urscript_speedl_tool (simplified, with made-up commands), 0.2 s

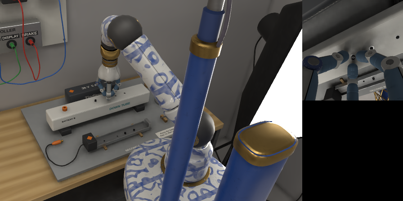R -80 856 1125, 0 100 0, 91 0 -40, 15, tips 0 -15 147, 13 7 146, -13 8 147. Base. Camera 1797, 7 61 79, 99 -11 0

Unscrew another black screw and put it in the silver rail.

speedl(in_tool([-0.001, 0.001, 0.018, 0.00, 0.00, 0.00]), a=5)
rq_move(229)
set_thumb([0.000, 0.000, 0.000])
set_index([0.000, 0.000, 0.000])
set_middle([0.000, 0.000, 0.000])
set_base([0.000, 0.000, 0.00])
